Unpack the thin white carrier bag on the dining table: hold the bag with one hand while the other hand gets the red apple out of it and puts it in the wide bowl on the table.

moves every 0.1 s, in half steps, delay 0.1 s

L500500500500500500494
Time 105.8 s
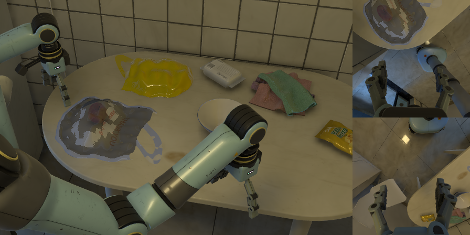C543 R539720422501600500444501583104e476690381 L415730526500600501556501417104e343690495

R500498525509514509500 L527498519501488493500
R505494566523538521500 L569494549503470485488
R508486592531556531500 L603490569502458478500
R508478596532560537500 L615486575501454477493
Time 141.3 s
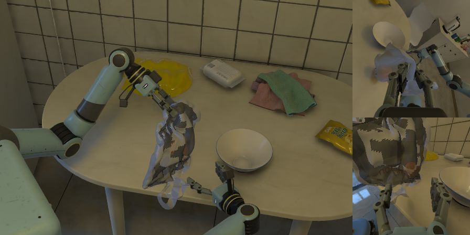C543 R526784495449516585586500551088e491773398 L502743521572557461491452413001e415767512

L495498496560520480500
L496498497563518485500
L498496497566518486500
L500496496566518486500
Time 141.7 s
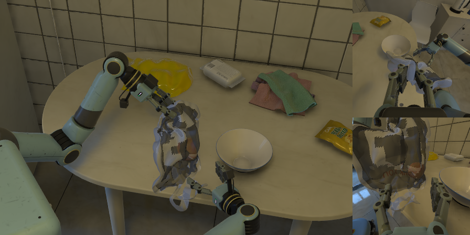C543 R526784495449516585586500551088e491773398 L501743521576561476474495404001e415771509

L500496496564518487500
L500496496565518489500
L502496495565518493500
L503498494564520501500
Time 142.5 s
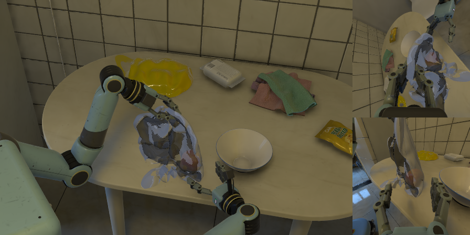C543 R526784495449516585586500551088e491773398 L502743519576563512450570448001e425776491

L503496494561518511500
L503498496539512508500
L501498497516504505500
L500498500
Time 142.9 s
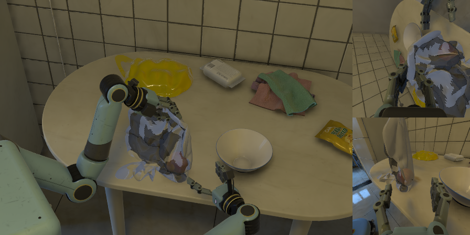C543 R526784494449515585586500552088e491773398 L503742518574562526442578479001e431777477

hold
hold
hold
hold
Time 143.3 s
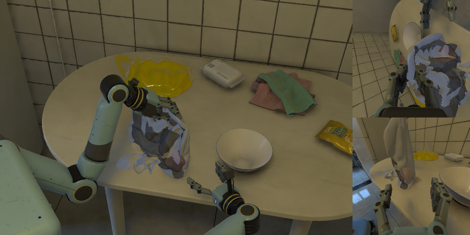C543 R526784495449516585586500551088e491773398 L503742518574562526441578480001e432776476

hold
hold
hold
R492498507500498500507 L508496493496502497500
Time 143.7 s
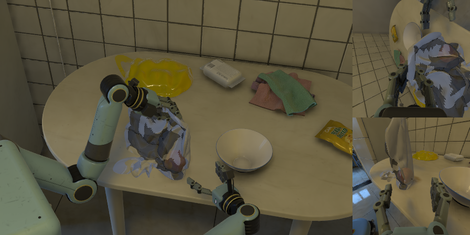C543 R526784495449516585586500551088e491773398 L503742518574562526441578480001e432776477

R486496512500498500514 L515492487491504496500
R480496518497498499500 L519488485488506495500
R478496519497498499509 L518490483488506495500
R475496525 L518490483488506495500
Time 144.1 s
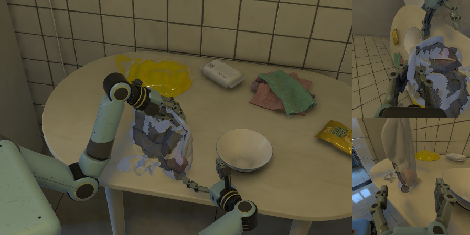C543 R523784497448517584585500553103e490772400 L506741516576562520442578477001e433775477

R475494530 L518488483490506494500
R472494536499498498500 L519488485491506496500
R471496542 L517490486491506496500
R470496544 L510494490492504498500
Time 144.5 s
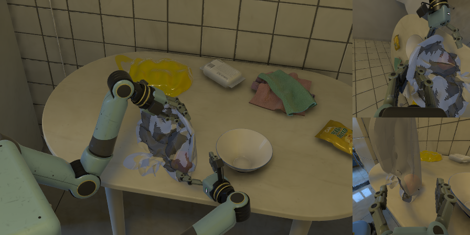C543 R518783504447517583584500554104e488771404 L510739513578561512444578473001e434773479

R468496545500500500500 L503496496
R467494544
R471496542500498500500
R482498526
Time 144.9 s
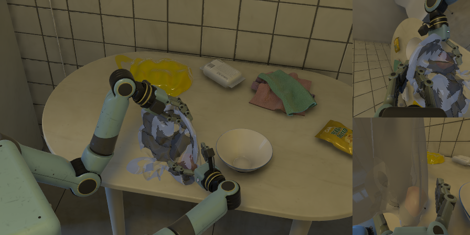C543 R512782514447517583584500554104e485768410 L511739512579561510444578472001e434772480

R493498508
hold
hold
hold
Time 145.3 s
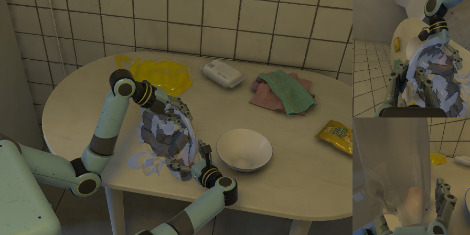C543 R510782516446517582584500555104e485766412 L511739512579561510444578472001e434773480

hold
R500498500
hold
hold
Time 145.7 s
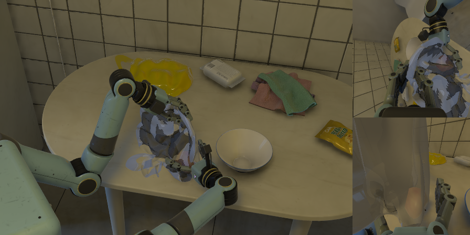C543 R510782516446517582584500555104e485766412 L511739512579561510444578472001e434773480

R498500501500500500489
R499504507
R499508514500500500477
R498510517
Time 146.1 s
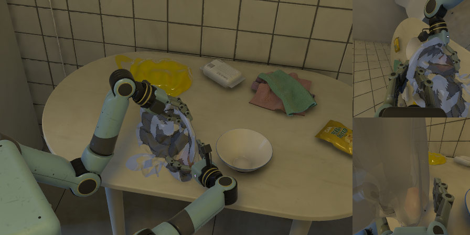C543 R510783517446517582584500555090e485765413 L511739512579561510444578472001e434773480

R500510516
R499506510
hold
hold
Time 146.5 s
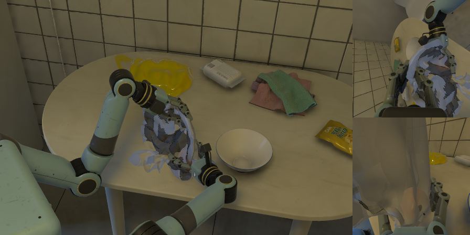C543 R510785520446517582584500555080e488759415 L511739512579561510444578472001e434773480

R500500500500500500490
R500500500500500500490
R500498500500500500490
R499498498
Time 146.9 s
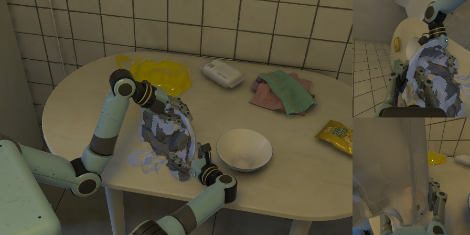C543 R510785520446517582584500555070e488759415 L511739512579561510444578472001e434773480

hold
R499500498500500500490
hold
R500498500500500500492
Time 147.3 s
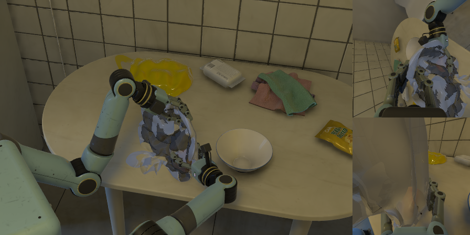C543 R510785520446517582584500555060e488759415 L511739512579561510444578472001e434773480

hold
hold
hold
R497500499500500500490
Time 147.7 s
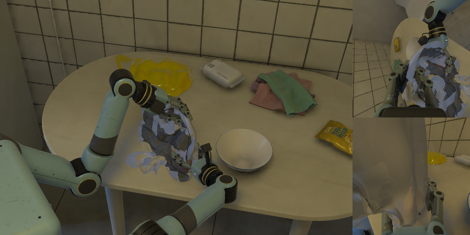C543 R510785520446517582584500555058e488759415 L511739512579561510444578472001e434773480

R497500499500500500490
R497500499500500500490
hold
hold
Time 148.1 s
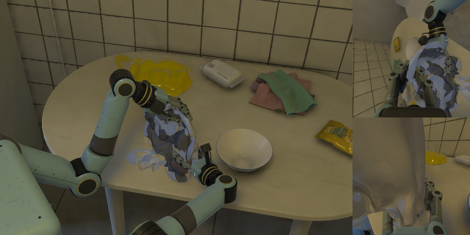C543 R510785520446517582584500555049e488759415 L511739512579561510443577472001e434773480

hold
R500500500499500498490
R500500500499500498490
R499500498500500500490
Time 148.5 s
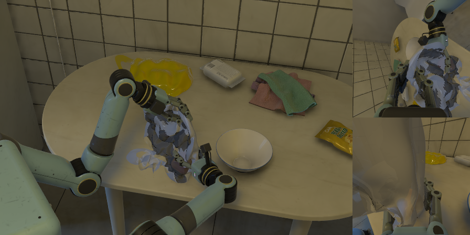C543 R510784520446517582584500555044e488759415 L511739512579561510443577472001e434773480

hold
hold
R498502501
R498502501499500498490
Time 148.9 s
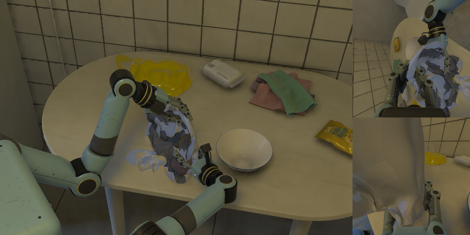C543 R510784520446516583584500555040e488760415 L511739512579561510443577472001e434773480

R498502501499500498490
R499504498498500501490
R499504498498500501490
R499504498498500501490
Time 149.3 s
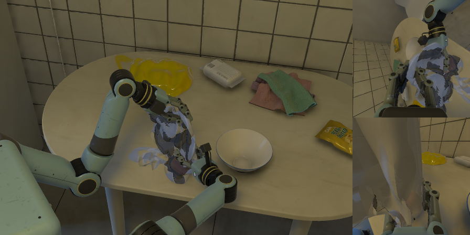C543 R510784520446516583584500555032e488759415 L511739512579561510443577472001e434773480

R497504499498500501490
R497504499498500501490
R497504499499500498490
R497504499499500498490
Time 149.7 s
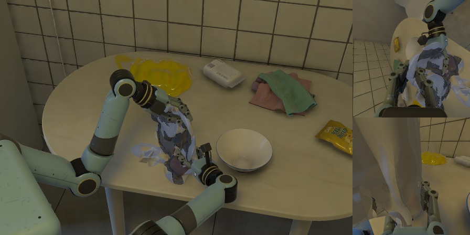C543 R510784520446517582584500555027e488759415 L511739512579561510443577472001e434773480

R497504499498500501490
R499504498498502501490
R499506498498502501490
hold
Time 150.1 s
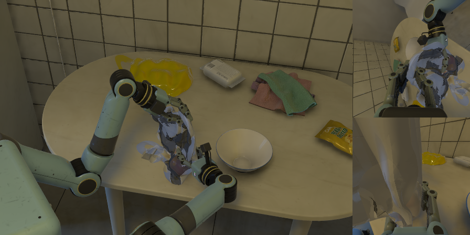C543 R510784520447517583584499554019e488760415 L511739512578561510443577472001e434773480

hold
hold
hold
R497506499498500501490
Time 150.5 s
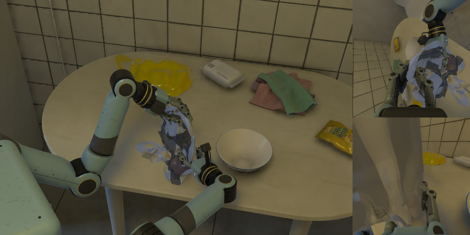C543 R510784520447517583584499554016e487761415 L511739512578561510443577472001e434773480

hold
R499506498498500501496
R499502498 L497490499
R499498498 L497482499
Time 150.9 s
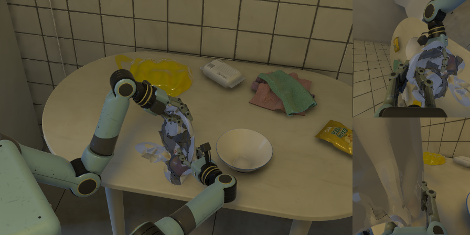C543 R510784520447517583584499554014e487760415 L511739512578561510443577472001e434773480

R497494499 L497478499
R499492498498500501494 L499476498
R499494498 L499474498
R499494498 L499474498
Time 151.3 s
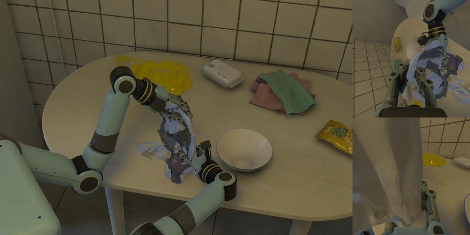C543 R510781520447517583584499554014e487761415 L511736512578561510443577472001e436771481

R496498497 L496478497
hold
hold
hold
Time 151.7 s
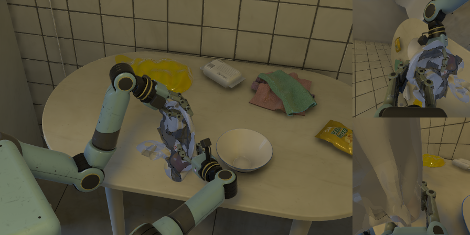C543 R510779520447517583584499554014e486762415 L511734512578561510443577471002e437769481

hold
hold
hold
hold
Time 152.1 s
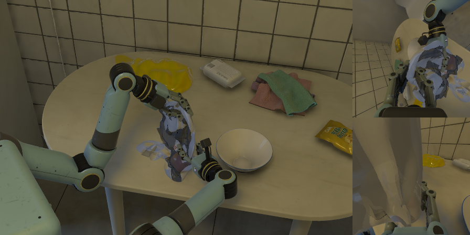C543 R510779520447517583584499554014e486762415 L511734512578561510443577472001e437769481

hold
hold
R499510498498500501514 L497494499
R499510498498500501532 L497496499
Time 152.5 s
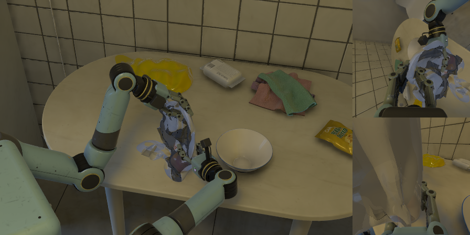C543 R510779520447517583584499554014e486762415 L511734512578561510443577472002e437769481

L497500499
R499506498498500501534 L496502497
R499504498 L497506499
R501500497500500500521 L499510498
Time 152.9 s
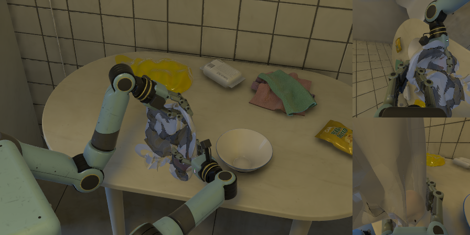C543 R510781520447517583584500554062e486761415 L511734512579560510444578472001e436770481

R508504486 L499514498
R516510475500500500515 L497514499
R519518469 L497514499
R519524469500500500506 L499514498
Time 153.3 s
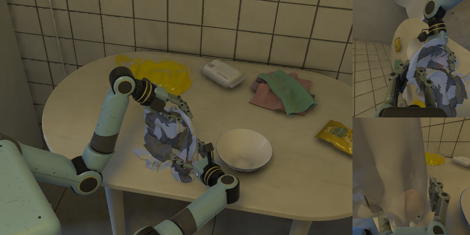C543 R512782516447517583584500554086e487763413 L511737512579561510444578472001e435771480

R517534470 L499516498
R515540473497500499500 L499516498
R512548477496500497500
R512550480495500496500
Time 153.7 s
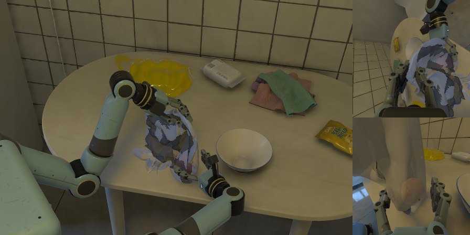C543 R516790511447518583584500554088e489765410 L511740512579561510444578472002e434773479

R507534487
hold
hold
hold
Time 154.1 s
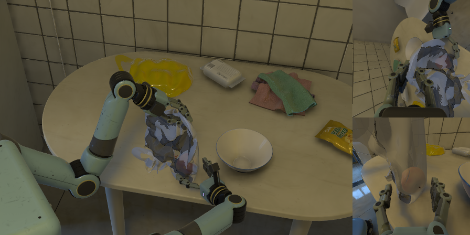C543 R517795508447520582584499554088e491764409 L511740512579561510444578472002e434774479

hold
hold
hold
hold
hold
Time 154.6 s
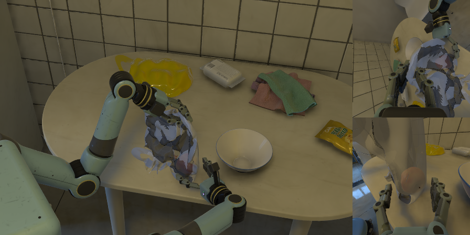C543 R517795509447520582584499554088e491764409 L511740512579561510444578472002e434774479

hold
R498504505497500499488 L500496500
R497508511497500499476 L500494500
R499506510 L498492501
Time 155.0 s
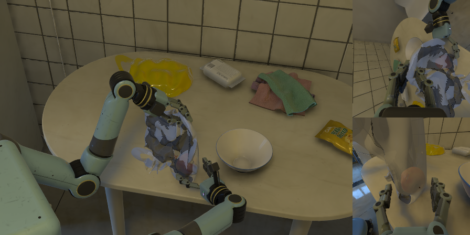C543 R517796509447521582584500554087e491763409 L511740512579561510444578472001e434774479

R500502504499500498500 L497492499
R500498500 L499492498
hold
hold
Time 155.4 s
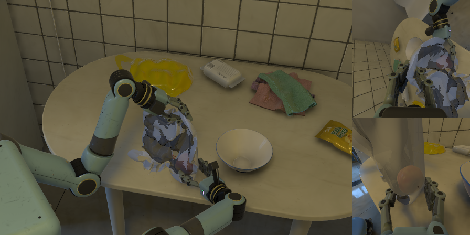C543 R517797510447522582584500554064e493760411 L511739512579561510444578472001e434773480

R500498500500500500487
hold
hold
hold
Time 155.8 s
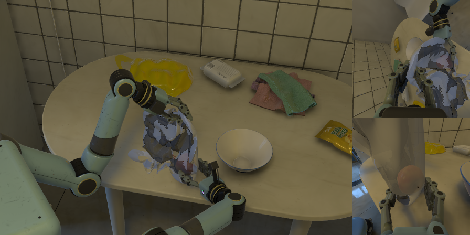C543 R517797510447522582584500554061e493760411 L511739512579561510444578472001e434773480

R499500498500500500490
R499500498500500500490
R500500500500500500490
hold
